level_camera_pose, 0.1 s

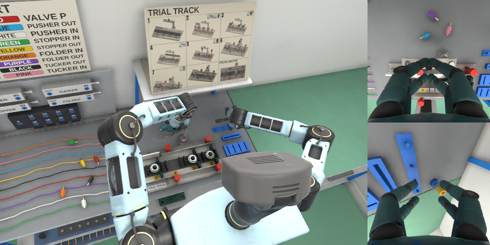R 404 1031 690, 18 84 51, -26 -46 85, 40, tips 18 -28 131, 19 28 131, -19 28 131, -19 -28 131. L 107 948 567, -5 98 17, 95 0 31, 0, tips 18 7 131, 19 -6 131, -19 -8 131, -19 5 131. Base. Camera 1107, 13 84 52, 99 -15 0
R601758423518584551474454585040t500500500i500500500m500500500r500500500 L527737392495598517595500531000t500500500i500500500m500500500r500500500 B500500500

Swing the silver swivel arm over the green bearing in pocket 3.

R605758434526584548433480571040 Lt500496498i500506497m500504498r500495497
